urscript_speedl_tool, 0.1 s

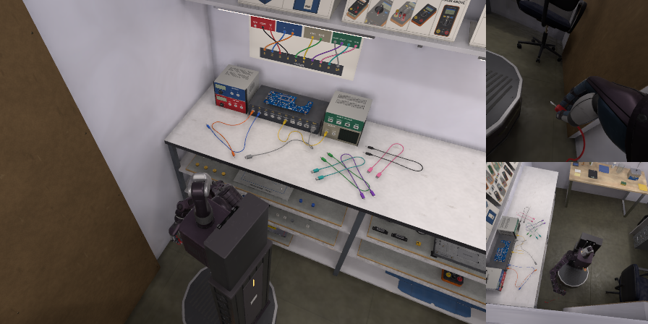R -404 1687 890, 14 96 -26, -75 -7 -66, 7, tips 14 28 105, 18 48 106, 3 47 106, -10 41 103, -23 42 92. Base. Camera 2125, -2 76 65, 100 3 0

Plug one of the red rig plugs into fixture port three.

speedl(in_tool([0.010, 0.001, -0.047, 0.00, 0.00, 0.00]), a=5)
rq_move(255)
set_thumb([0.000, 0.000, 0.000])
set_index([0.000, 0.000, 0.000])
set_middle([0.000, 0.000, 0.000])
set_ring([0.000, 0.000, 0.000])
set_little([0.000, 0.000, 0.000])
set_base([0.000, 0.000, 0.00])
